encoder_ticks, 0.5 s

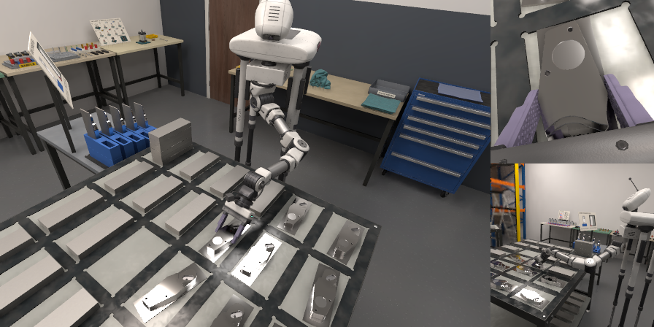R joints -53 71 79 79 115 52 -6, 966 95 19, 67 -22 -71, -31 -95 0, 68. Torso joints 676. Base. Camera 1590 329 820, -78 -23 -58, -32 94 6
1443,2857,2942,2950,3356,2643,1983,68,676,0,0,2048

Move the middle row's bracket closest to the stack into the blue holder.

1443,2892,2919,2966,3333,2678,1971,58,676,0,0,2048
